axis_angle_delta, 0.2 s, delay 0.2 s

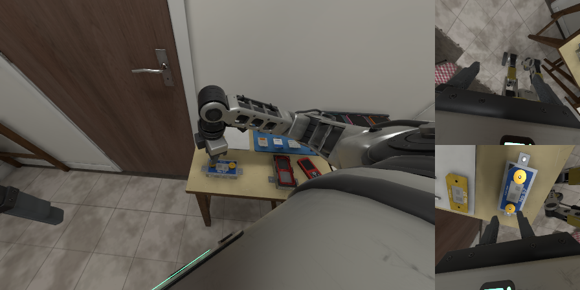R 355 -157 89, 8 1 -100, -99 13 -7, 38. L 273 205 252, 0 0 -100, 0 -100 0, 110. Base. Head -30 51. Camera 106 -38 483, 55 -31 -78, -50 -87 0

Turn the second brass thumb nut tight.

right position: 1.9 0.3 5.8; rotation: -0.08 -0.64 0.77 33.7
left position: 0.0 0.0 0.0
base: 0.0 0.0 0.0
